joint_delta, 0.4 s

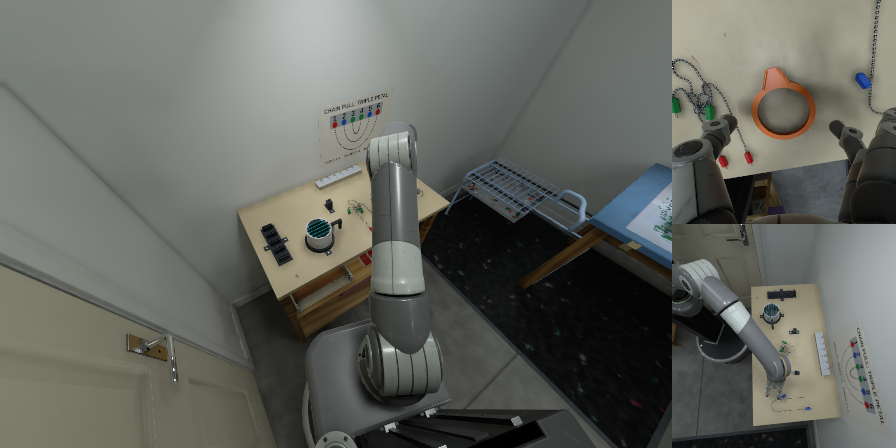R joints 12 55 -24 66 1 75 32, 691 -293 66, -1 0 -100, 2 -100 0, 128, tips 0 -77 176, 30 125 157, 0 75 179, -30 125 157. Torso joints 772. Camera 15 137 777, 62 -16 -77, -25 -97 0

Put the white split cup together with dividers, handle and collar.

R500504502506507485503501t500500500i500501500m500500500r500500501
